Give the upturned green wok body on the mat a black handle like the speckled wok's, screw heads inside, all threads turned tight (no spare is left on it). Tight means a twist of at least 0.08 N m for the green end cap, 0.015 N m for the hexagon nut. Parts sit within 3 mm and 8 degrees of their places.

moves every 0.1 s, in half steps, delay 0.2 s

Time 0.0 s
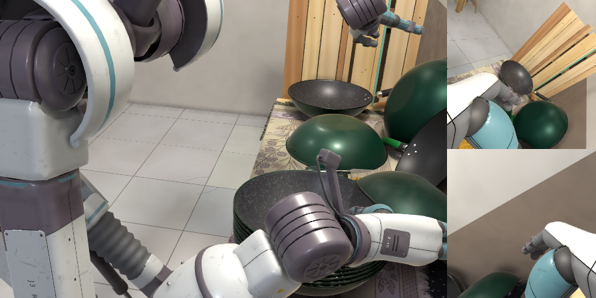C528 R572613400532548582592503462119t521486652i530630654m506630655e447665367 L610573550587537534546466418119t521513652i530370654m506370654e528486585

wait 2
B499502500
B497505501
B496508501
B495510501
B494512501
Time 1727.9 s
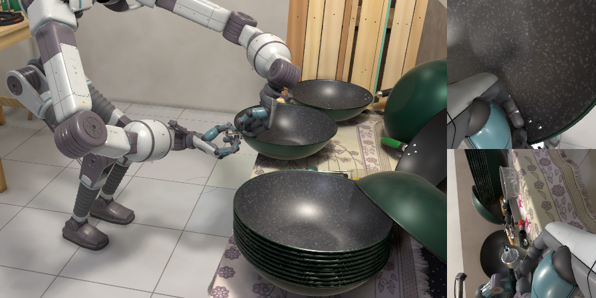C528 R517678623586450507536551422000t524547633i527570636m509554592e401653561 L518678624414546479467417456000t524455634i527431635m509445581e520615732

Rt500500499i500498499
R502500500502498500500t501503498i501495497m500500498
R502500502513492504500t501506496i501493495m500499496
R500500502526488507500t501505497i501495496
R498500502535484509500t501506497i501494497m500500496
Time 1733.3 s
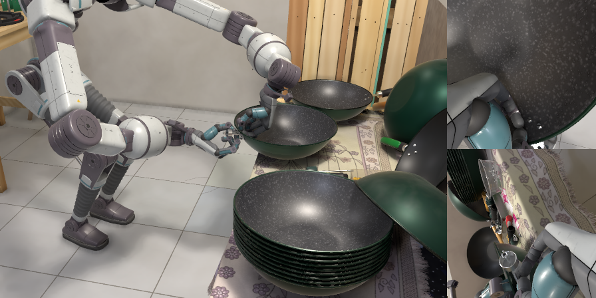C528 R517678623588453505540570441000t523546634i527569636m509554587e397649556 L518678624414546479467417456000t525454634i527431635m509445581e520615732

R500498500535484509500
R500498500533482510500m500500496 Lt499495497
R500498498533482510500
R500498498530484508500
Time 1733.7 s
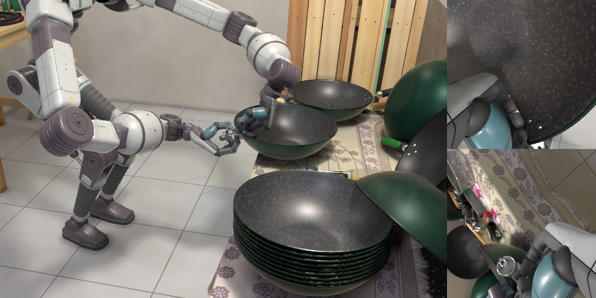C528 R517678623591458504541585466000t523547633i527569636m509554583e393645551 L518678624414546479467417456000t525454634i527431635m509445581e520615732

R500498498520490506500m500501498
hold
R500500498
Rm500502499
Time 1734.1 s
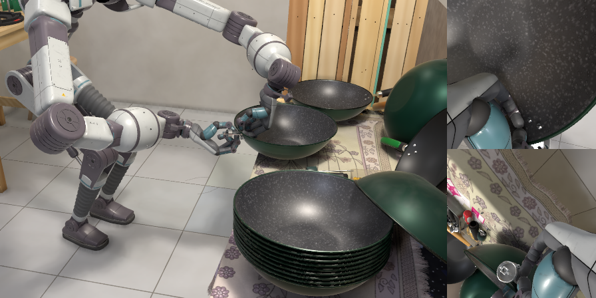C528 R517678623592461505540590482000t523547633i527569636m509555579e390641547 L518678623414546479467417456000t524454634i527431635m509445581e520615732

Rt502506497i501494497m500501499
Rt501502499i501498499m500499500
Rt500499500i500501500m500499501
hold
Rt500498500i499502500
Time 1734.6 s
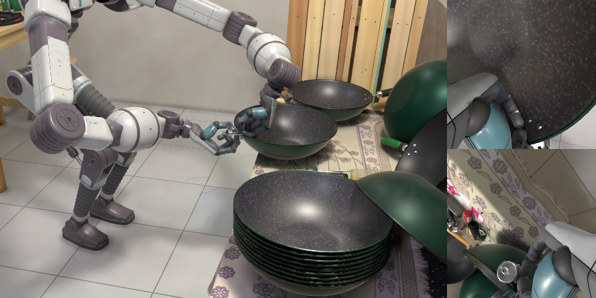C528 R517678623592461505540590482000t523547633i528569636m509555579e390641547 L518678623414546479467417456000t524454634i527431635m509445581e520615732

Rt500498500
Rt500497500i499503500
Rt501498500i500503500m500499506
Rt501499500m500500507
Rm500500508
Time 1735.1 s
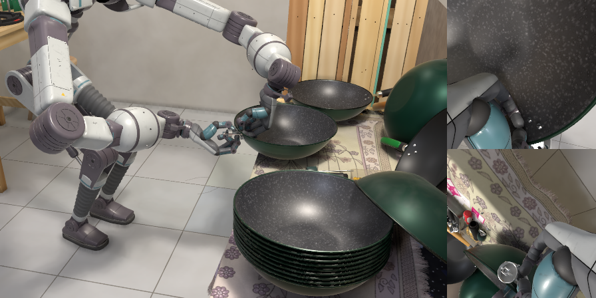C528 R517678623592461505540590482000t523543633i527572636m509554581e390641547 L518678623414546479467417456000t524454633i527431635m509445581e520615732

R500500500498500498500m499500507
R498500500487506496500m499500506e512506508
R498502500478512494500
R500502500474514493500
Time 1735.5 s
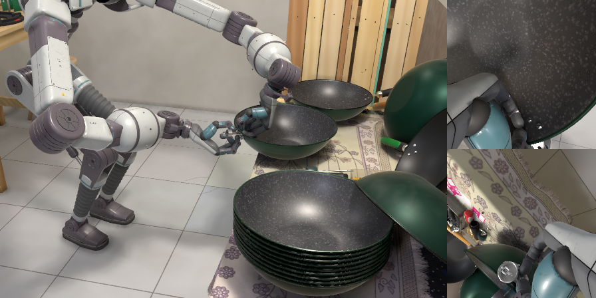C528 R516678623591460505540588475000t524543633i527573636m508554591e391641547 L518678623414546479466417456000t524454633i527431635m509445581e520615732

R500502500472514491500
R500502500472514491500
R500502502472514491500m500500501
R502500500472514491500
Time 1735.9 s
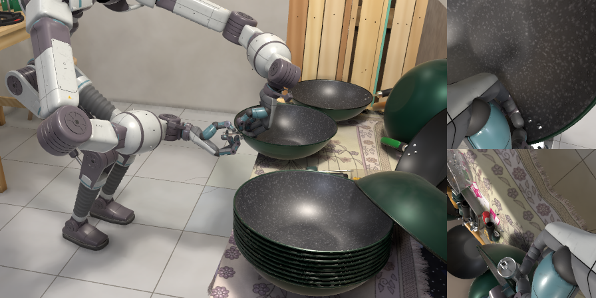C528 R516678623590456505541580456000t524543633i527574636m508554592e394646552 L518678623414546479466417456000t524454633i527431635m509445581e520615732

R502502500472514493500
R502502500472514493500e521514522
R502500502472514491500
R504500499474514491500
